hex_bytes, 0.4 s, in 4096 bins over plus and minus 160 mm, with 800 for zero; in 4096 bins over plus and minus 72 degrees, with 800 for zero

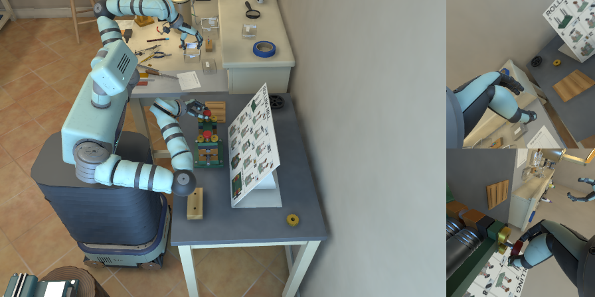R -65 924 994, 87 48 -9, 9 1 100, 17, tips 11 18 105, 13 58 105, 5 38 53. L -139 820 1309, 0 100 1, -99 0 -14, 48, tips 13 -9 104, 17 -69 106, 4 -70 105. Base. Camera 1113, 0 75 66, 100 0 0

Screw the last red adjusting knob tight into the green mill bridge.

7F780D8089F5806916F8D80E7F38058008008008008008007FA7FF8028008008006608008008008008008008008008008007FF7FF
